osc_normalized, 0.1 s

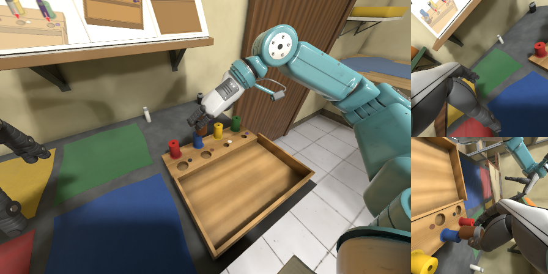R 519 -202 133, 53 17 -83, -29 96 1, 26, tips 15 25 125, 22 65 126, 4 66 125. L 461 105 188, 0 0 -100, -100 0 0, 96, tips 15 12 123, 21 -106 124, 4 -106 125. Base. Head -32 42. Camera 249 -44 360, 63 -39 -67, -53 -85 0

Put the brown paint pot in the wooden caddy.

[-0.046, 0.000, -0.059, 0.005, 0.005, 0.007, 0.78, 0.000, 0.000, 0.000, 0.000, 0.000, 0.000, 0.000, 0.000, 0.000, 0.000, 0.000, 0.000, 0.000, 0.000, 0.000, -1.00, 0.000, 0.000, 0.000, 0.000, 0.000, 0.000, 0.000, 0.000, 0.000, 0.000, 0.000, 0.000, 0.000, 0.000]
